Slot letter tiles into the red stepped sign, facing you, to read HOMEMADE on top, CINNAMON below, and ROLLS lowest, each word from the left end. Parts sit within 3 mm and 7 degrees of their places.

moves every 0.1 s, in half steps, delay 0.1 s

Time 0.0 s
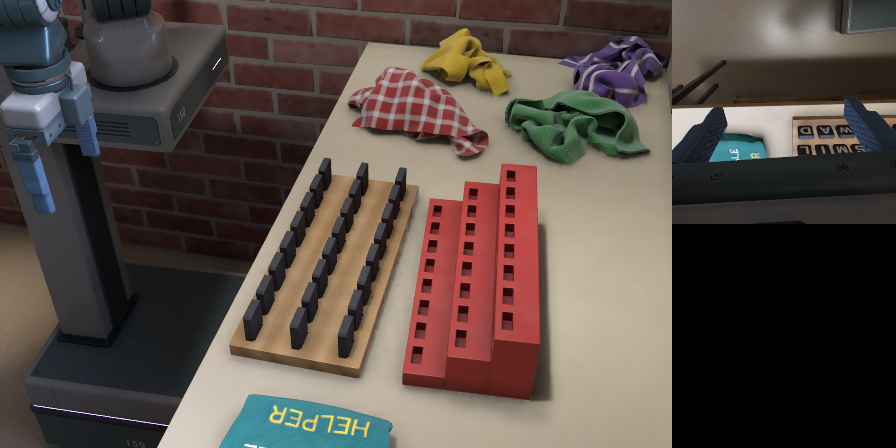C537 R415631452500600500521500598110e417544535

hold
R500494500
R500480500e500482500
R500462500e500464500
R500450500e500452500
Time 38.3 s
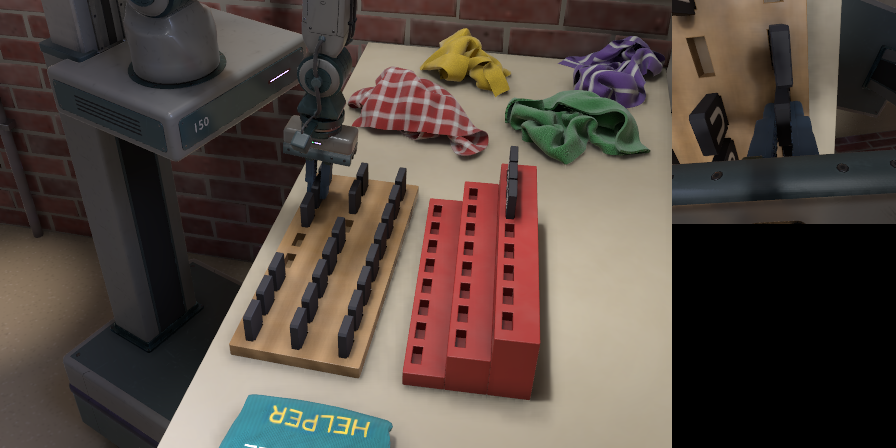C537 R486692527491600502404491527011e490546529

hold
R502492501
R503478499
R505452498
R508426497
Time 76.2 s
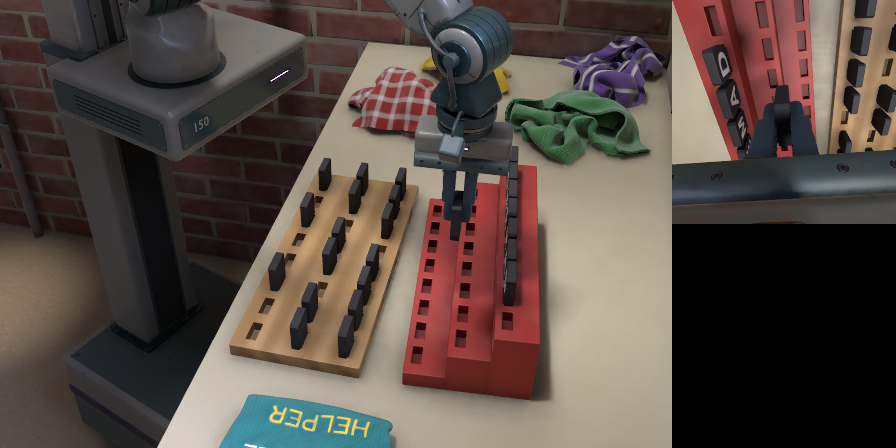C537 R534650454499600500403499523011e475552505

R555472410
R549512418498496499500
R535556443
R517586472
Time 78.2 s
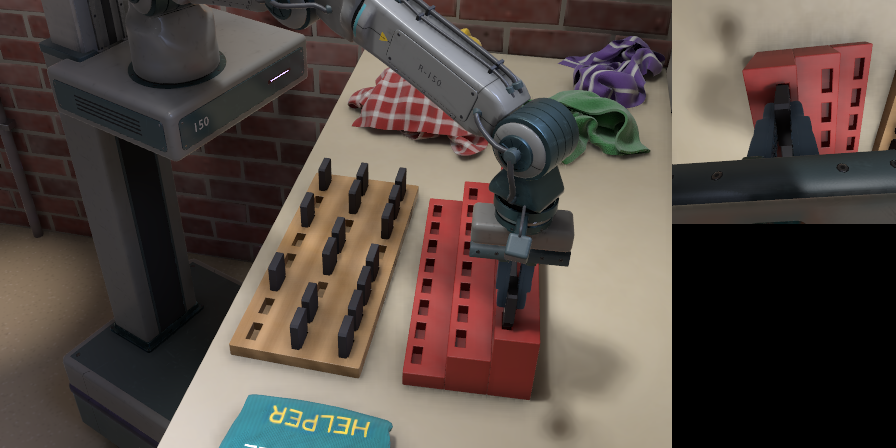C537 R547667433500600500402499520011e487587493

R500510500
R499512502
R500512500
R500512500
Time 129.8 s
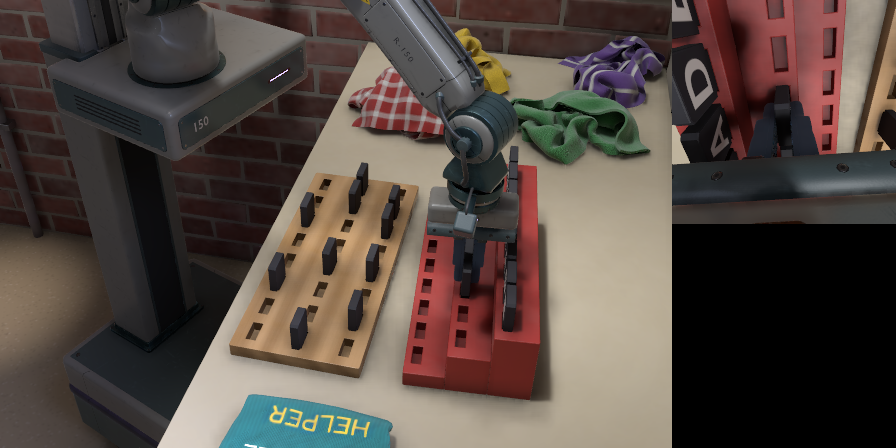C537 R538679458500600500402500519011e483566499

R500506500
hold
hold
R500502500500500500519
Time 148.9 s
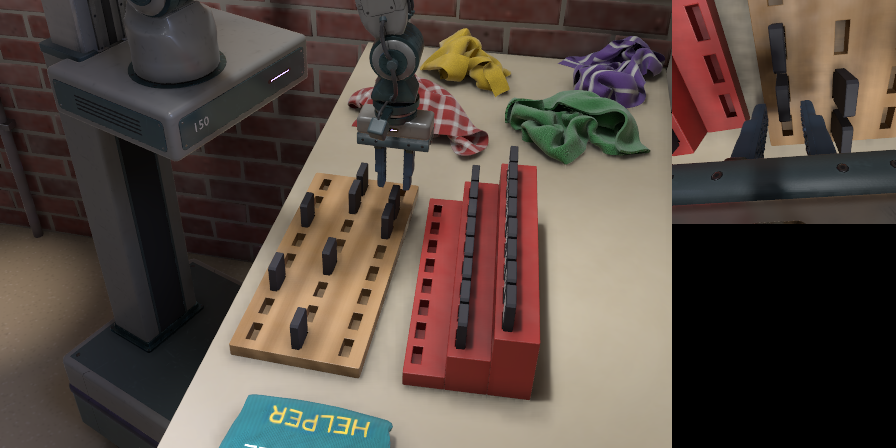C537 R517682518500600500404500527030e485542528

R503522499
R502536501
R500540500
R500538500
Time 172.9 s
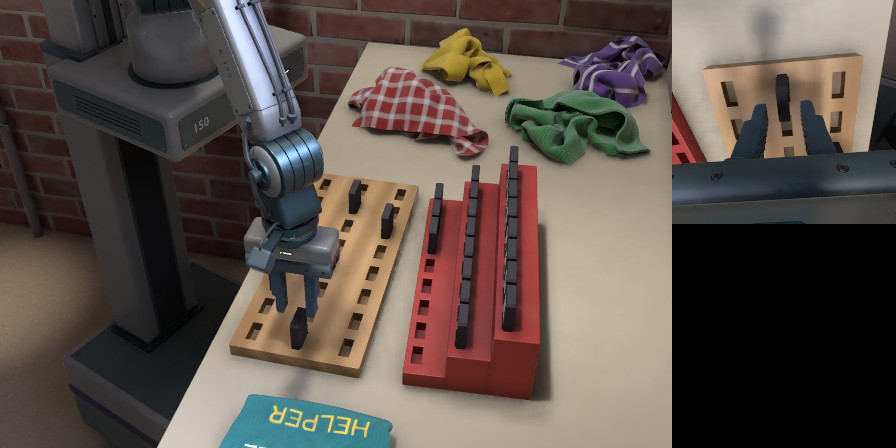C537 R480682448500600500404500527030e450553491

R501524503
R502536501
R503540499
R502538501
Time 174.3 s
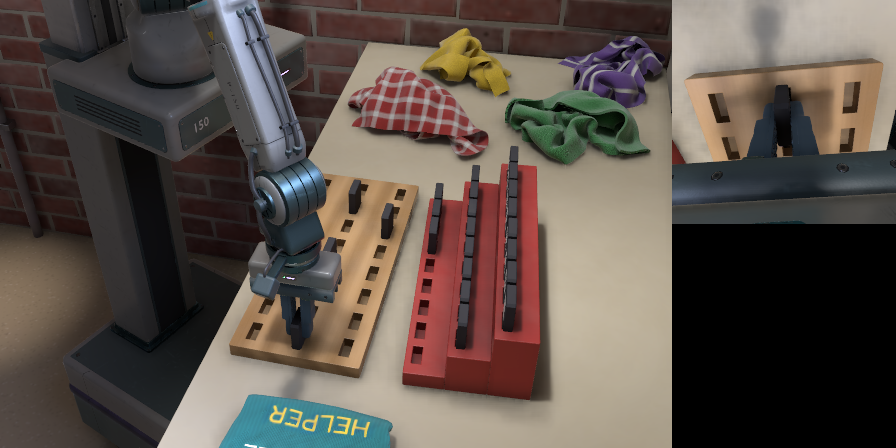C537 R481692448500600500404500527011e453560487

R500492500
R500476500
R503450503
R510424508
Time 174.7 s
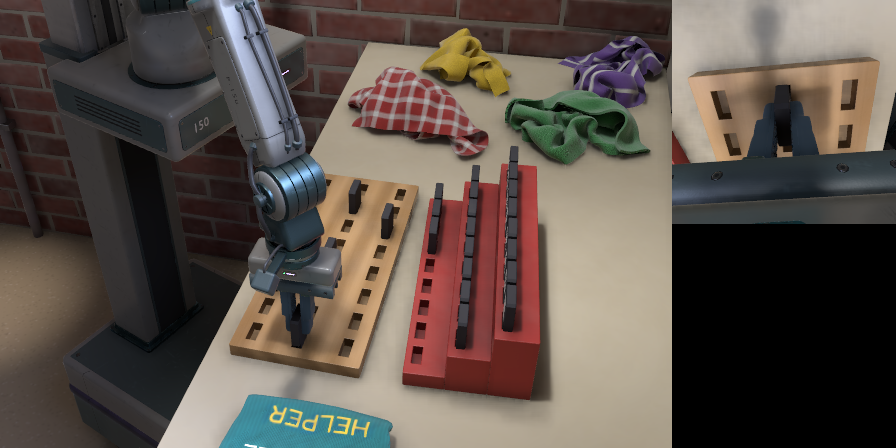C537 R481689448500600500404500527011e453559488

R530422523500498500500
R559440542500496500500
R584468561502494501500
R595490570
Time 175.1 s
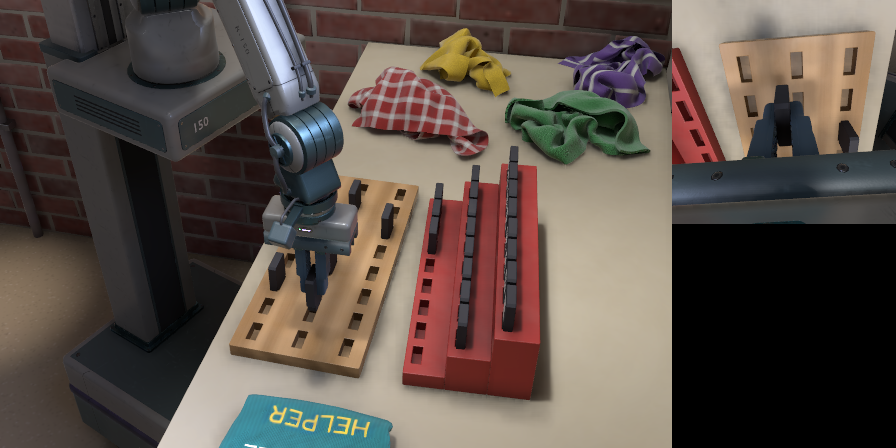C537 R489676454500600499403500526011e453549495

R594502572500496500500
R595504570501496498500
R595504570501496498500
R595504570500496500500e568506535
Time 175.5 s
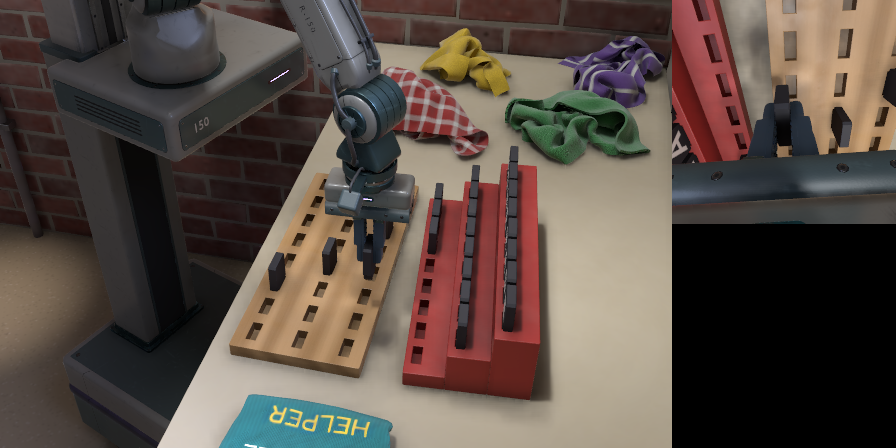C537 R510676469500600500403500522011e467548503

R591510568500496500500e570512536
R586518564500496500500
R565528547
R537532525
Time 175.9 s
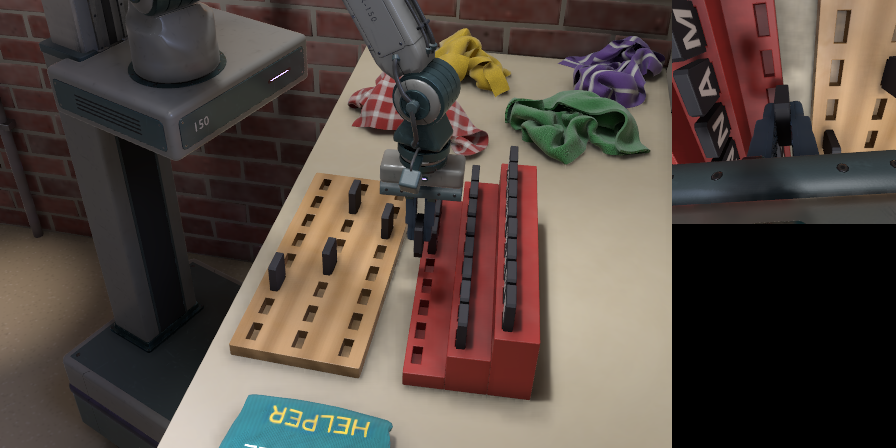C537 R526679481500600500402500520011e477550508

R513528510501498498500
hold
hold
hold
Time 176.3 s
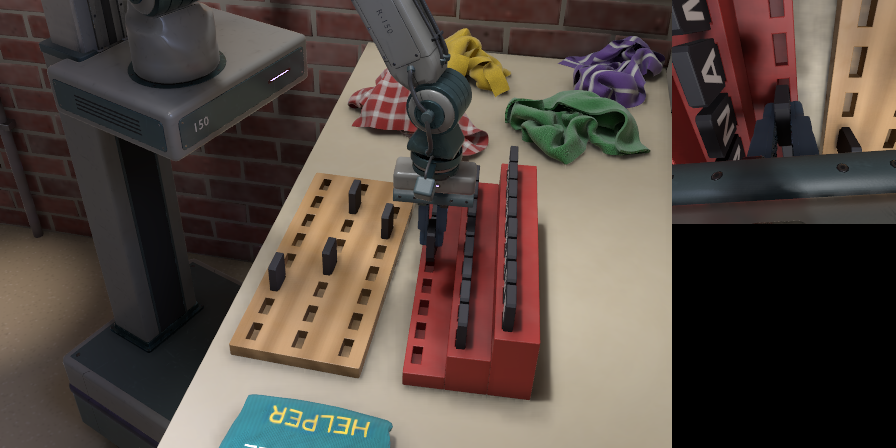C537 R529683483500600500402500519011e482554508

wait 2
R500504500
R500508500
R500512500
R500512500
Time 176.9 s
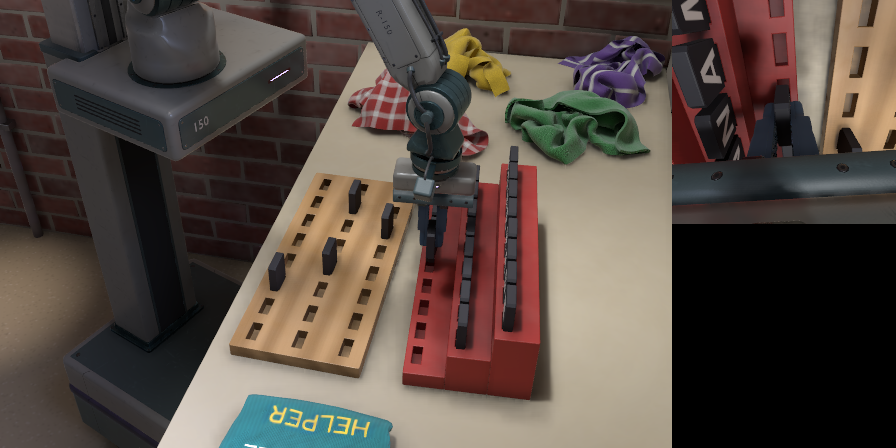C537 R529684483500600500402500519011e482555508

R500512500
R500510500
R498510499
R498510499
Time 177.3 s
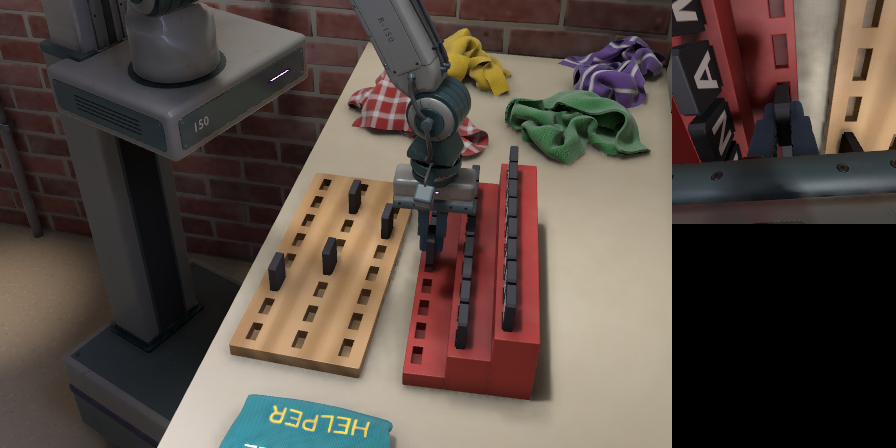C537 R529686483500600500402500519011e483556507

R500512500
R500512500
R500512500
R500510500
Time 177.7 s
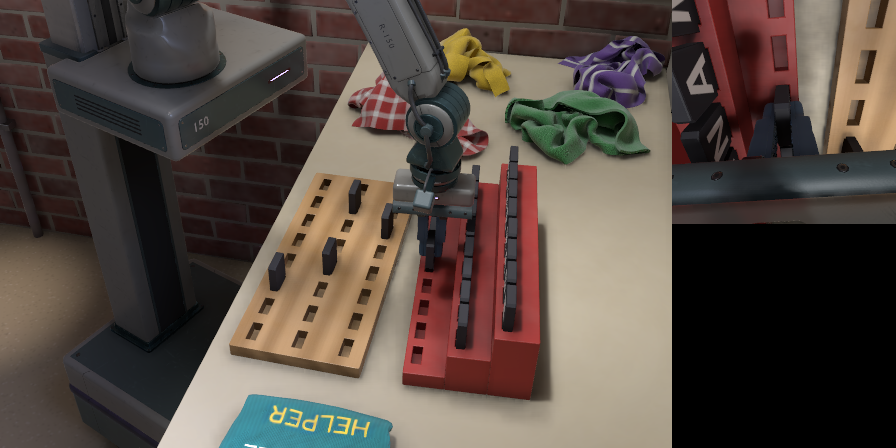C537 R529688483500600500402500519011e484558507

R500510500
R500510500
hold
hold
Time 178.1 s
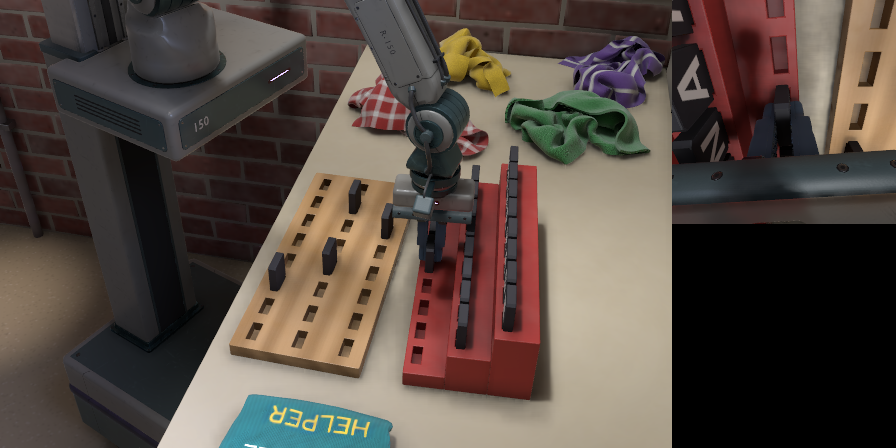C537 R529691483500600500402500519011e485560506

hold
R500500500500500500519
hold
hold
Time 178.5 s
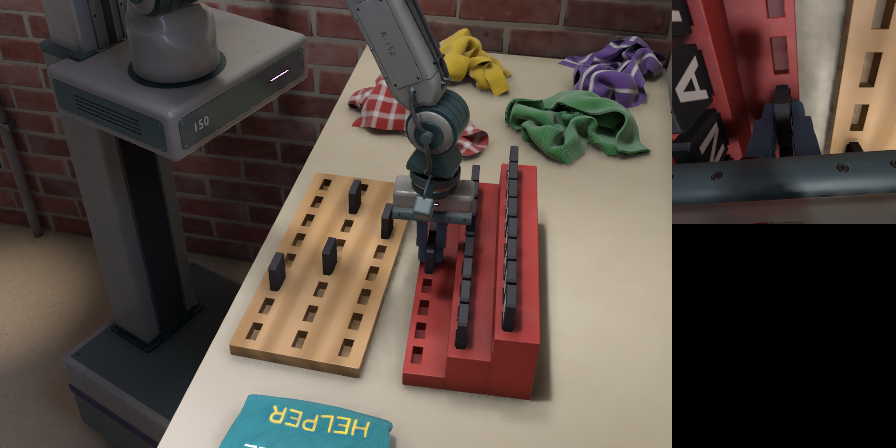C537 R529691483500600500402500519028e485560506

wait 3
R500484500
R498464499
R489436500500502500500
R471420502500504500500
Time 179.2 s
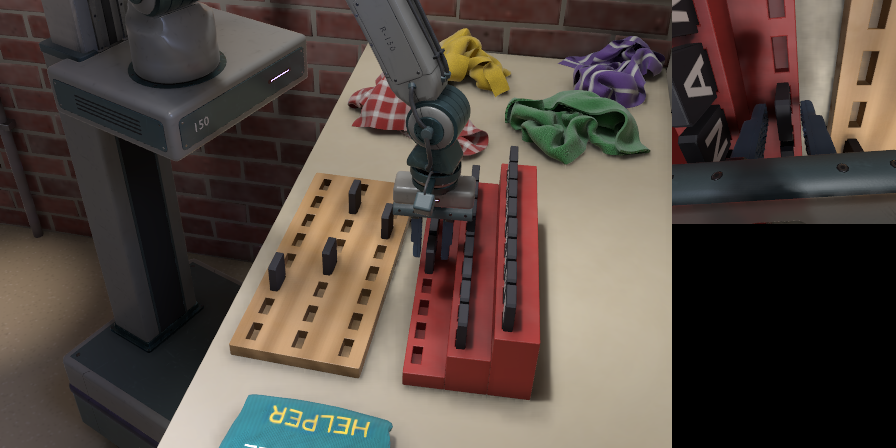C537 R529688483500600500402500519030e484557507

R438430504500506500500
R405456506500506500500
R386486507500506500500
R383504508500506500500
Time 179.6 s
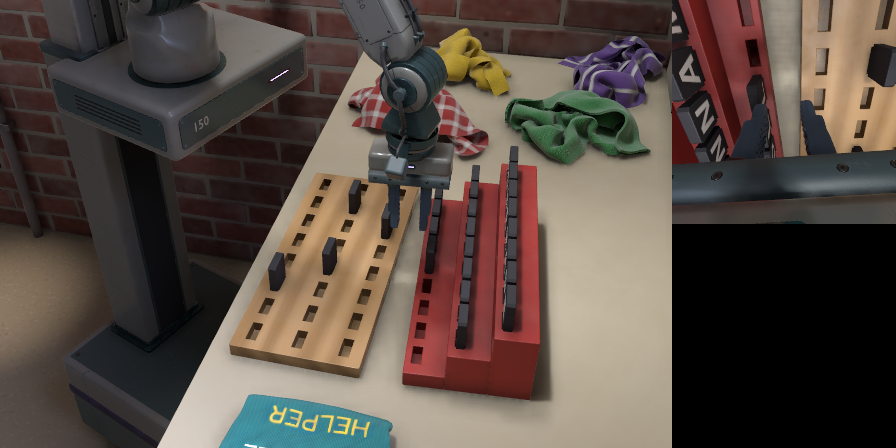C537 R518675484501600500403501522030e473545510

R388520507
R401526506501504503500
R434532504501504503500
R469532503
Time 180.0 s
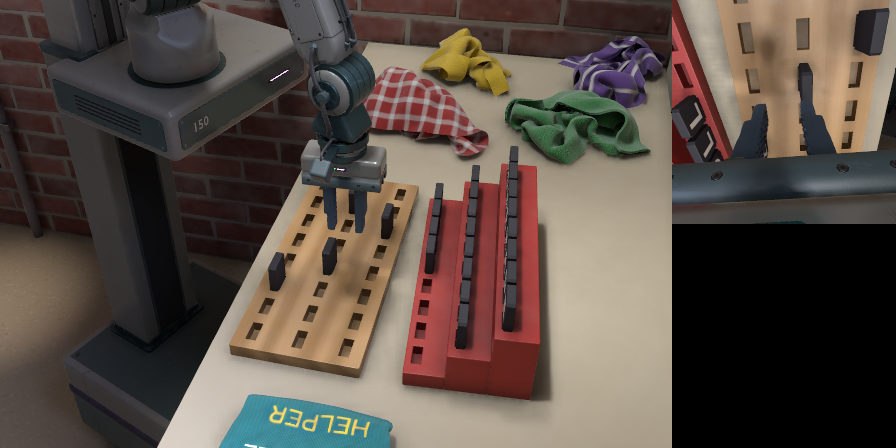C537 R495678485500600500403500526030e464541509

R491524501500502500500
hold
hold
hold
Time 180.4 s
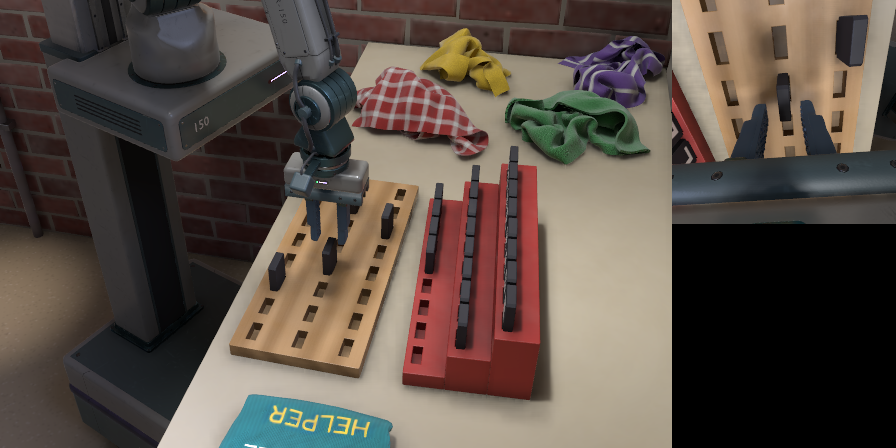C537 R491682485500600500404500527030e464543507

hold
R500510500
R498522499
R500534500
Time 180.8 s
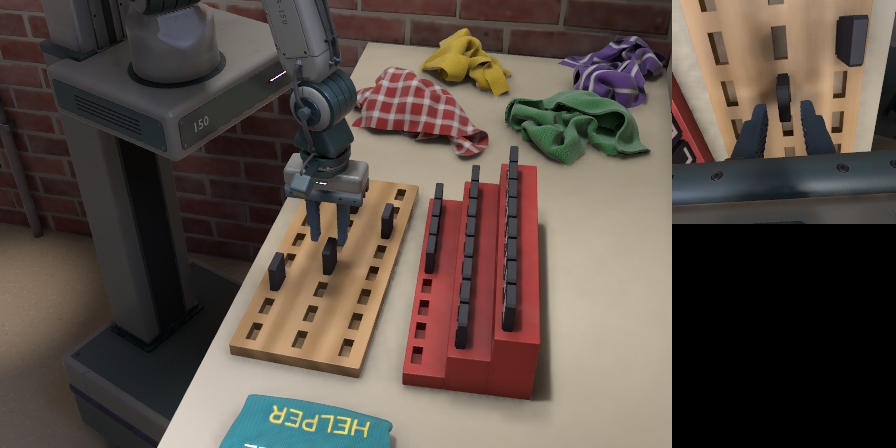C537 R491683485500600500404500527030e465543507

R500540500
R500538500
R500530500
R501516498
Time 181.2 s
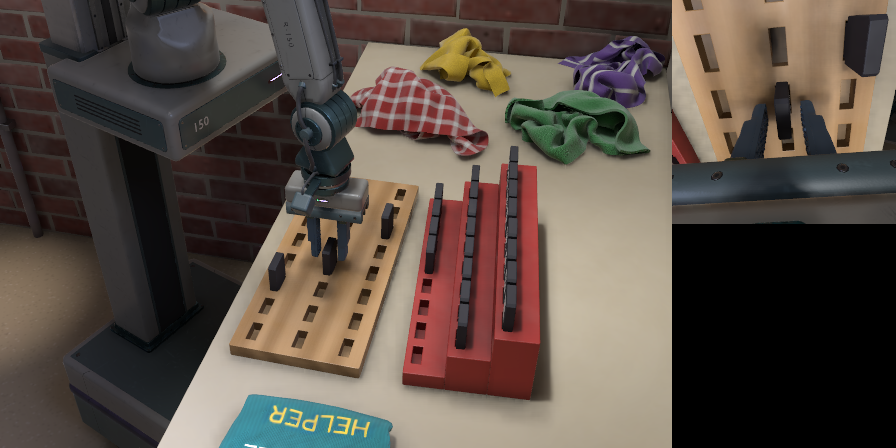C537 R491691485500600500404500527030e469548503

hold
hold
hold
R499500502500500500470
hold
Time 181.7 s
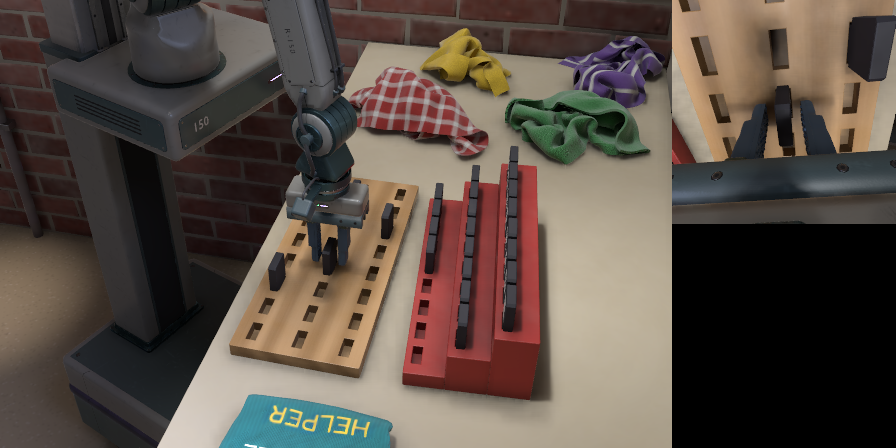C537 R491692485500600500404500527030e470550503

hold
hold
R500492500
R500480500
R500456500
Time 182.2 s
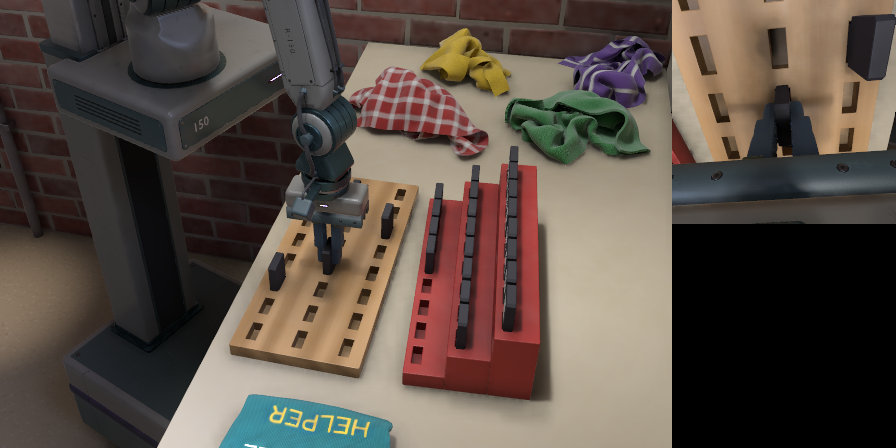C537 R491692485500600500404500527011e470550503

R501432498
R513416494500498500500e463446539
R533412487500496500500
R560426479502494501500
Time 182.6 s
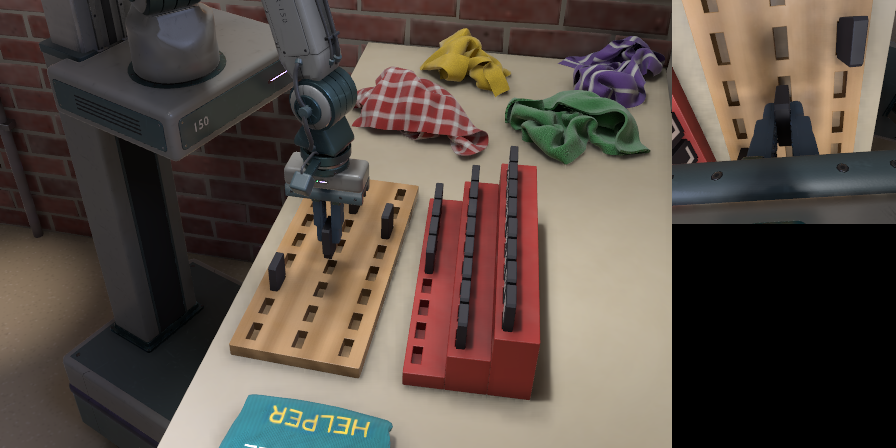C537 R493678485500600500404500526011e462539510

R582450468
R596472463500496500500
R602480460
R598494463500496500500
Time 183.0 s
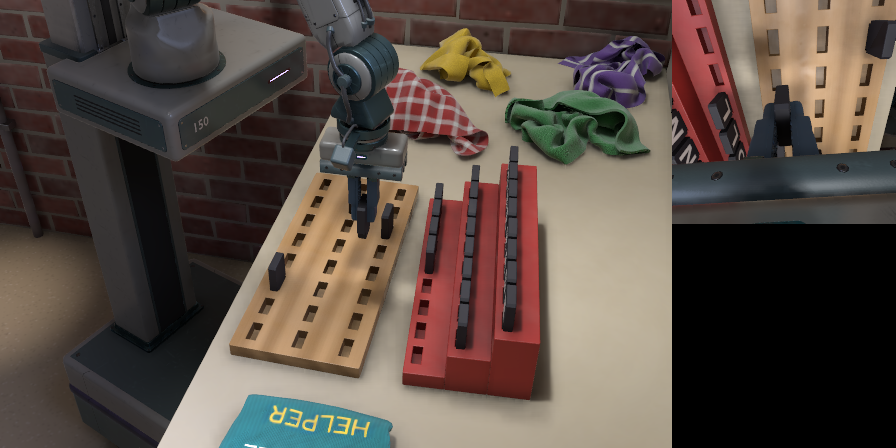C537 R507668479500600500403500524011e464540511

R592514463500496500500
R571544472500494500500
R541568484
R513572494499498497500
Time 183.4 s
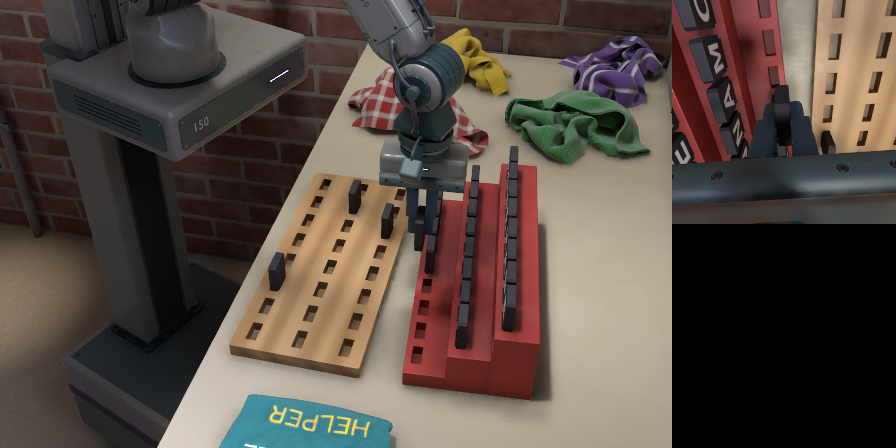C537 R525671472499600500402499521011e474549506

R501556498
R500532500
R499514502
hold
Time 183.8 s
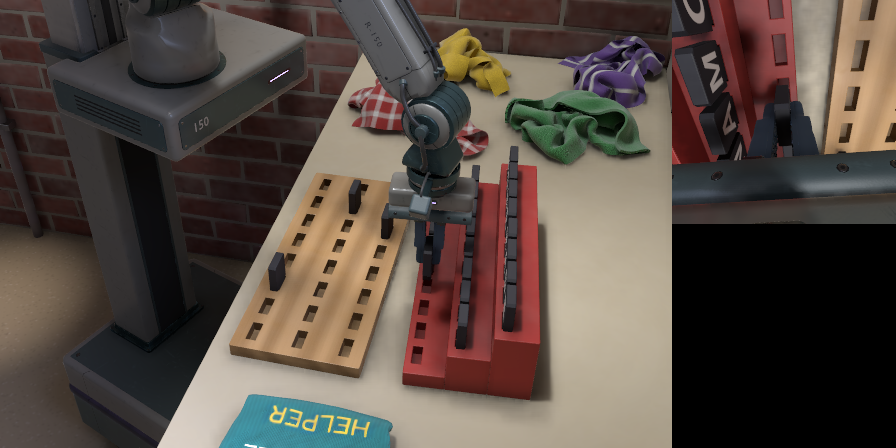C537 R526682471500600500402500520011e478557502

hold
hold
R500500500
R500504500
R500508500
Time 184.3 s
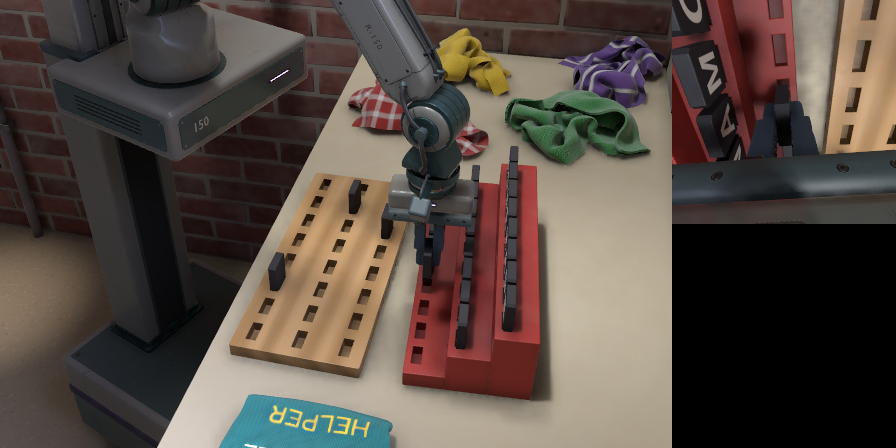C537 R526683472500600500402500520011e478557502

R500512500
R500512500
R500510500
R500510500
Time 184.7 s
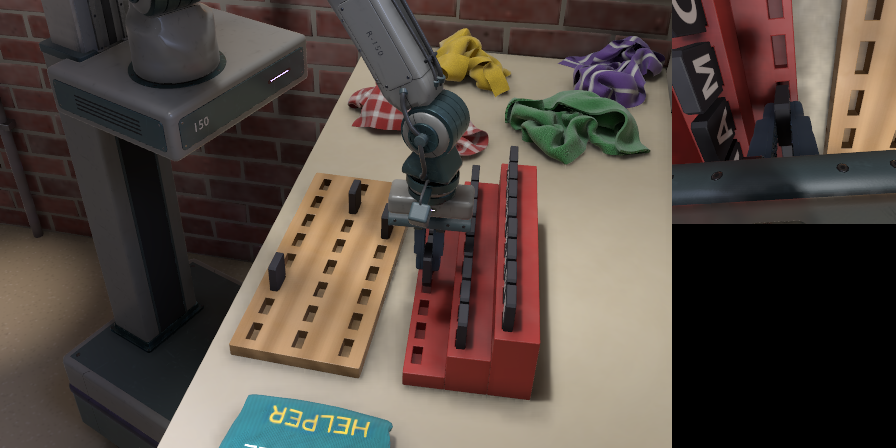C537 R526685471500600500402500520011e479559502

R500510500
R500512500
R500512500
R500512500
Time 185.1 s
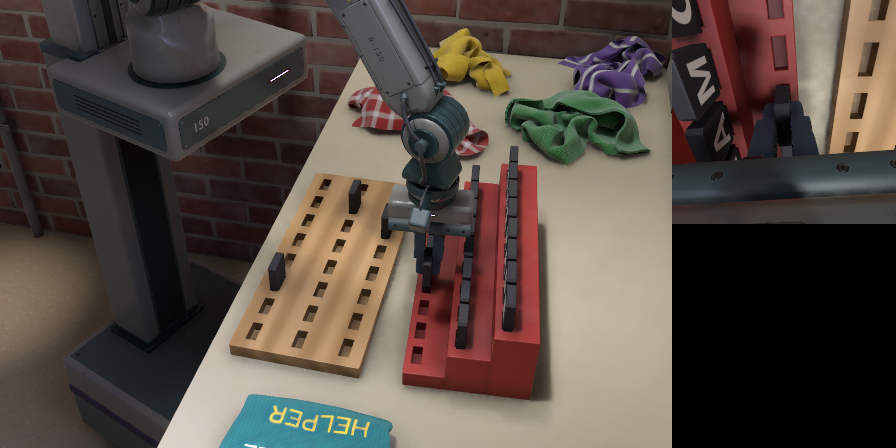C537 R526687471500600500402500520011e480560501

R500512500
R500510500
R500510500
R500510500
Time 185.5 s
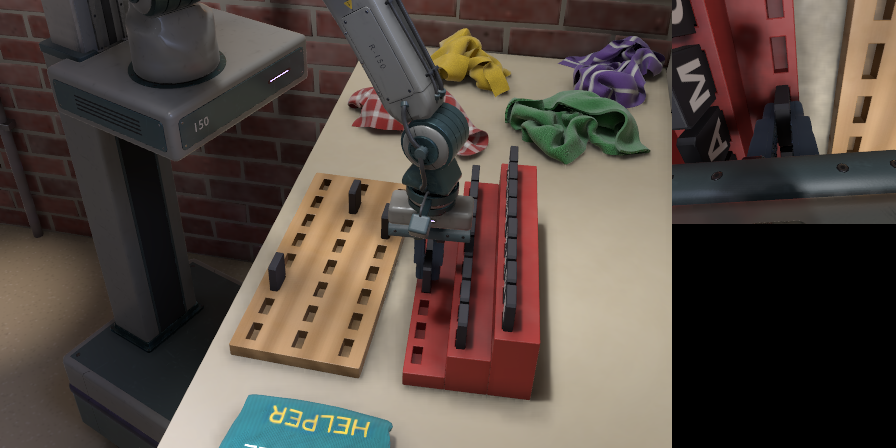C537 R527689472500600500402500520011e480562500

hold
hold
hold
R500500500500500500519
hold
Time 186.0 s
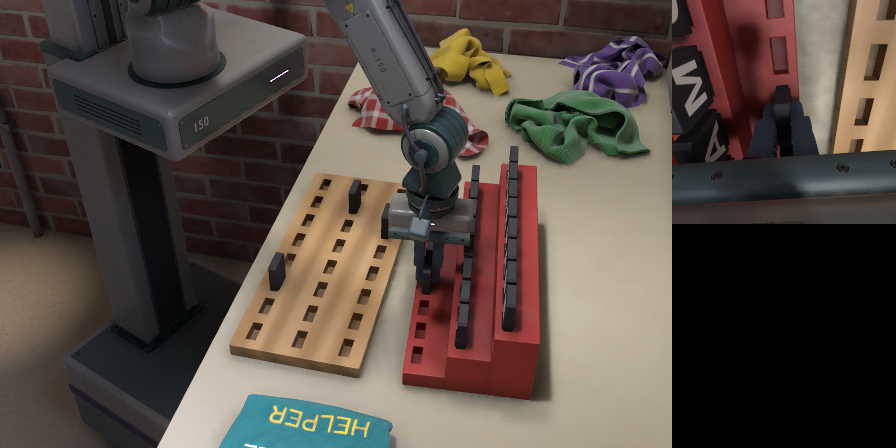C537 R527691472500600500402500520011e481563500

hold
hold
R498492499
R498476499
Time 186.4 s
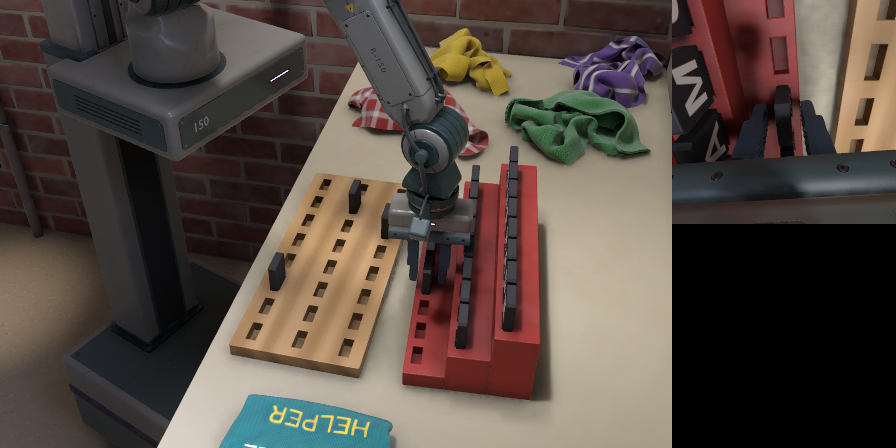C537 R527691472500600500402500520030e481563500

R500450500
R500422500
R498400499
R491388496e463432535
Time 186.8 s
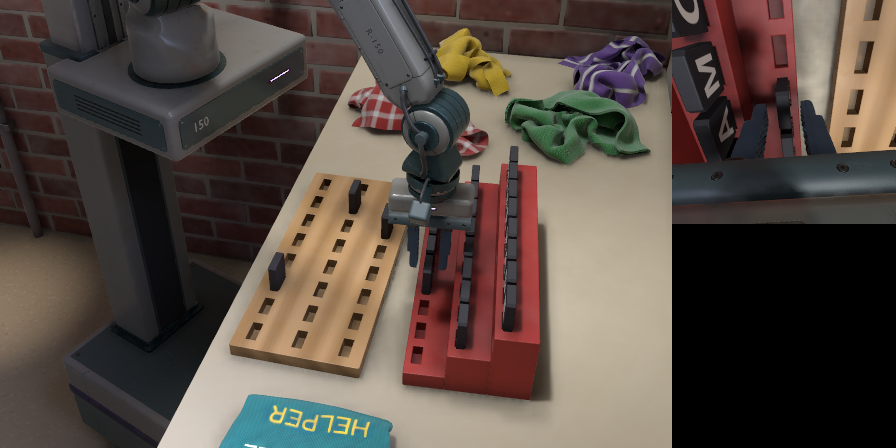C537 R526682471500600500402500520030e478557502

R481386495
R471386491
R462392487
R455400484
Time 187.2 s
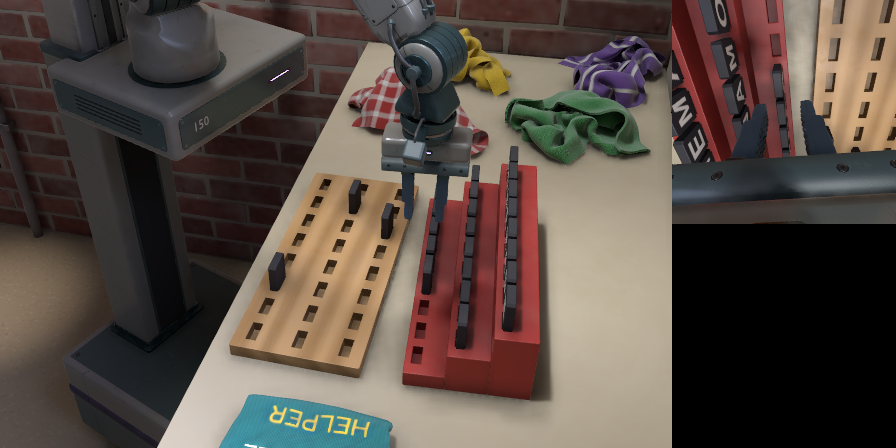C537 R522656470500600500402500520030e466540511

R458420488
R469444490
R483468493
hold
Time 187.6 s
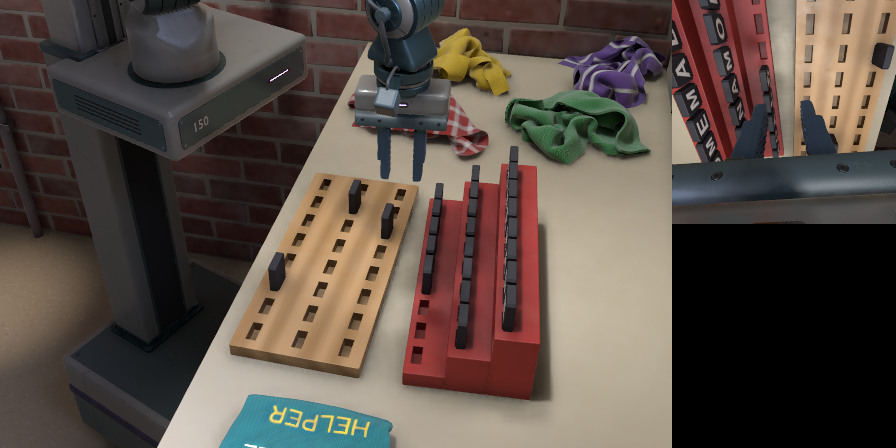C537 R515642468500600500402501520030e459534514

R498496499
hold
hold
hold
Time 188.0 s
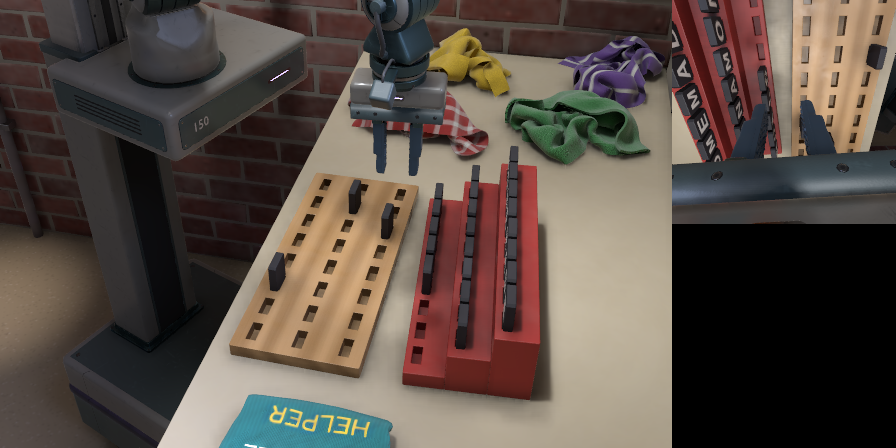C537 R514641468500600500402500520030e458534515

hold
hold
hold
hold
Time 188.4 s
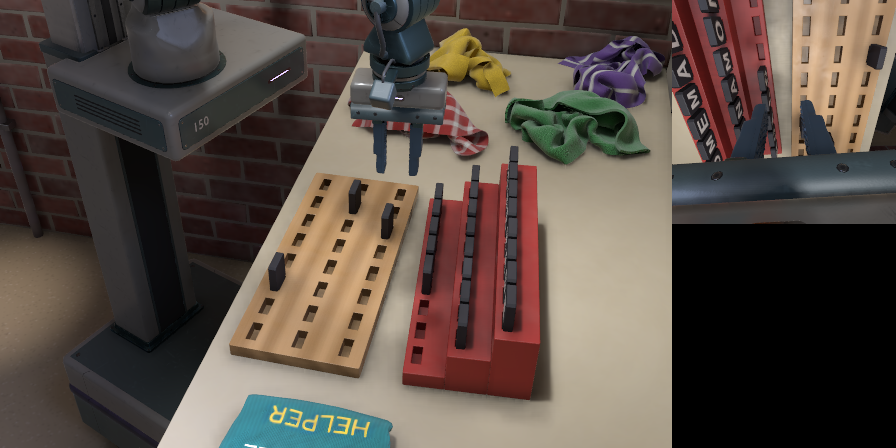C537 R514641468500600500402500520030e458534515

hold
hold
hold
hold
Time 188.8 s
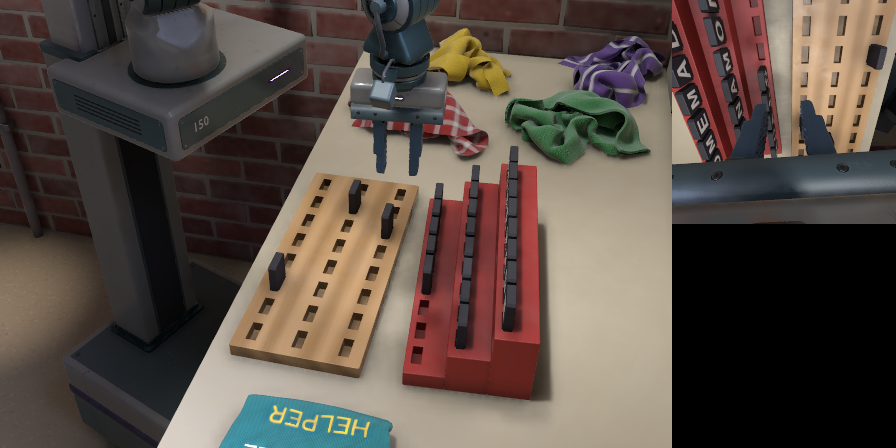C537 R514641468500600500402500520030e458534515

done
